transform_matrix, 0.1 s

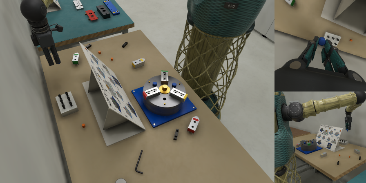R 626 -738 234, 1 0 -100, 71 70 1, 21. Base. Camera 1194 -180 832, -62 -18 -76, -28 96 1
matrix: -0.703 0.711 0.013 0.626 0.711 0.703 0.000 -0.738 -0.009 0.009 -1.000 0.234; gripper: 0.021
base: 0.000 0.000 0.000

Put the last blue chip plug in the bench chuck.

matrix: -0.790 0.613 0.005 0.629 0.613 0.790 0.002 -0.721 -0.002 0.005 -1.000 0.296; gripper: 0.000
base: 0.000 0.000 -0.001
